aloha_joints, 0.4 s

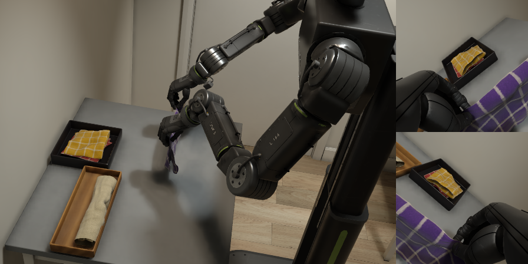R joints 21 53 -59 111 14 -52 64, 442 -207 149, -1 7 -100, 100 5 0, 0, tips 14 39 102, 18 49 105, 3 46 104, -11 44 102, -23 45 92. L joints 22 13 -64 98 -6 -75 69, 432 -38 149, -1 -11 -99, -100 0 1, 0, tips 13 -37 102, 18 -48 104, 3 -48 104, -11 -45 102, -23 -47 92. Torso joints 918. Base. Camera 286 1093 1111, 5 -78 -63, -98 -15 11
[0.383, 0.221, -1.111, 1.704, -0.102, -1.316, 1.202, 0.00, 0.013, -0.037, 0.102, 0.018, -0.048, 0.104, 0.003, -0.048, 0.104, -0.011, -0.045, 0.102, -0.023, -0.047, 0.092, 0.361, 0.930, -1.027, 1.931, 0.242, -0.912, 1.115, 0.00, 0.014, 0.039, 0.102, 0.018, 0.049, 0.105, 0.003, 0.046, 0.104, -0.011, 0.044, 0.102, -0.023, 0.045, 0.092, 0.918, 0.000, 0.000, 0.000]

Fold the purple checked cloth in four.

[0.495, 0.162, -1.075, 1.518, 0.017, -1.178, 1.101, 0.00, 0.014, -0.050, 0.096, 0.017, -0.041, 0.102, 0.003, -0.044, 0.103, -0.011, -0.045, 0.102, -0.023, -0.047, 0.092, 0.444, 0.880, -1.006, 1.790, 0.330, -0.889, 1.059, 0.00, 0.015, 0.051, 0.096, 0.017, 0.039, 0.101, 0.004, 0.044, 0.103, -0.011, 0.044, 0.102, -0.023, 0.045, 0.092, 0.918, 0.000, 0.000, 0.000]
